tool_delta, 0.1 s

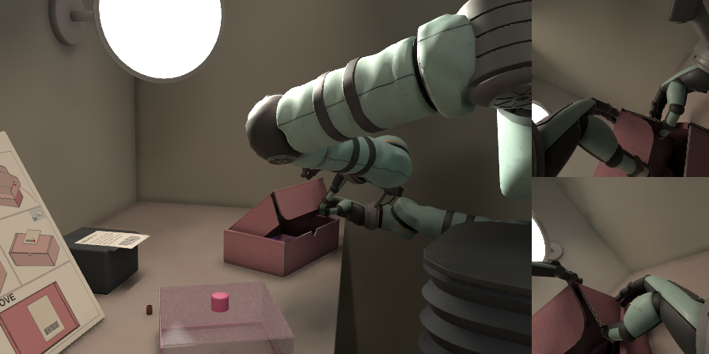R 108 263 1101, -89 3 -46, -46 -5 89, 40, tips 15 13 105, 18 65 105, 3 66 105. L 104 208 1053, -55 75 37, 25 57 -78, 75, tips 15 7 104, 18 -80 105, 4 -81 105. Base. Camera 1120, 0 17 98, 100 -3 0

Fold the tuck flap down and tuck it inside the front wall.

R497500500501499502496t503503500i500500500m497499500 L499499503500500500497t499496500i500500500m500500500 B500500500
